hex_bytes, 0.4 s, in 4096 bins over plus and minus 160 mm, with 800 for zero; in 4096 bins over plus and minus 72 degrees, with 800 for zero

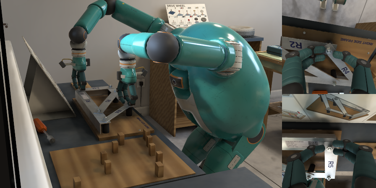R -258 447 1475, 0 100 0, -43 0 90, 17, tips 0 -18 130, 12 16 130, -12 17 131. L -46 449 1295, 0 100 0, 46 0 -89, 17, tips 0 17 130, 12 -17 131, -12 -16 131. Base. Camera 504, 0 30 95, 100 -1 0

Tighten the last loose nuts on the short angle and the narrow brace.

7E77D77FB8048052D3DD9800800800800800800800800800800800800800800800DE1800800800800800800800800800800800800
